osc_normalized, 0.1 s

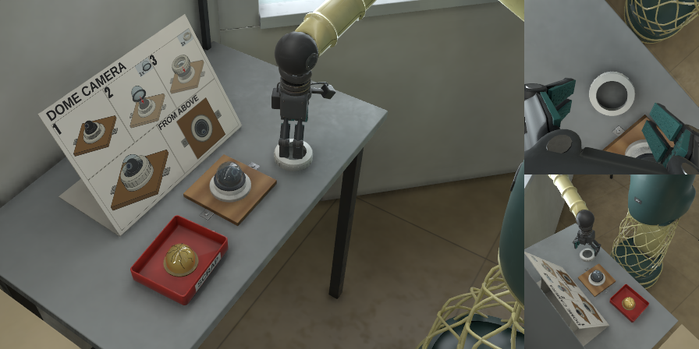R 668 36 63, 0 0 -100, -40 92 0, 112. Camera 191 935 1017, 37 -58 -73, -85 -52 -1

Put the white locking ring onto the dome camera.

[-0.007, 0.000, -0.065, 0.000, 0.000, 0.000, -1.00]
